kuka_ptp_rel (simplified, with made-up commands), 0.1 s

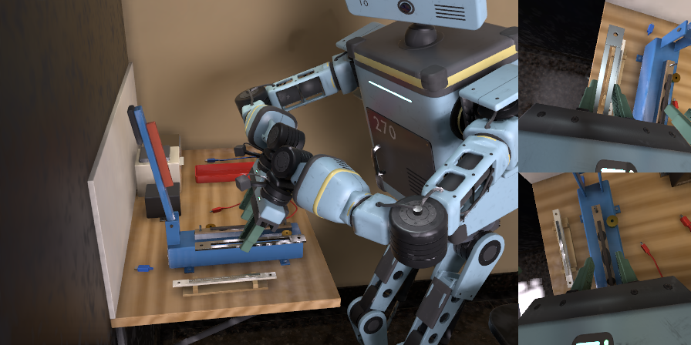R joints 84 27 -83 116 -139 101 98, 464 -97 131, 47 -12 -88, -26 -97 0, 40. L joints 87 28 -80 108 -134 81 63, 525 64 149, 48 -13 -87, -26 -97 0, 27. Torso joints 473. Base. Camera 875 1023 811, -33 -84 -44, -93 38 -1

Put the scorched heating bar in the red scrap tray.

R: PTP_REL {A1 -0.92, A2 0.09, A3 -0.74, A4 -0.47, A5 -1.21, A6 -0.95, A7 0.13}
R: GRIP(35.7)
L: GRIP(0.1)
